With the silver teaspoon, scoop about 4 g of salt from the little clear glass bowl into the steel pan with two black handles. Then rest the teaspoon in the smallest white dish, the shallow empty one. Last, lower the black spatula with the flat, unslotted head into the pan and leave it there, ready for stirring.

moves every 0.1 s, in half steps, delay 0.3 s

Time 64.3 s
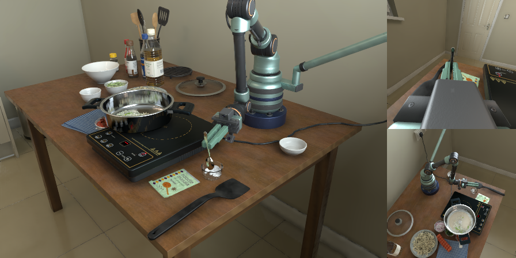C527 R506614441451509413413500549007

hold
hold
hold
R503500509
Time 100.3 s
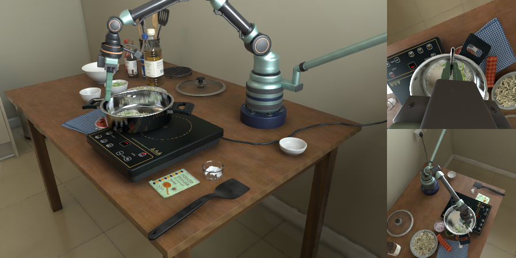C527 R425601506469595492475500597007

R515476503486500555500
R521478504487500556500
R523480505487500553500
R524482506487500549500
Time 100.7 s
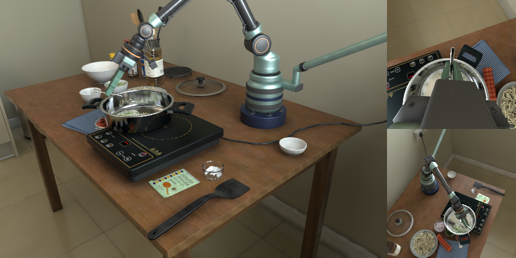C527 R427597506434573483475500597007

R524484506489500546500
R519488503492500535500
R512490503495500523500
R506494502497500512500
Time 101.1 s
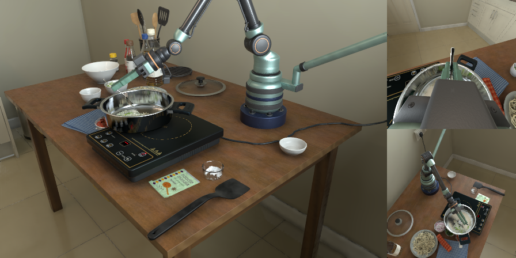C527 R433593508412541477475500597007

R502498501
hold
hold
hold
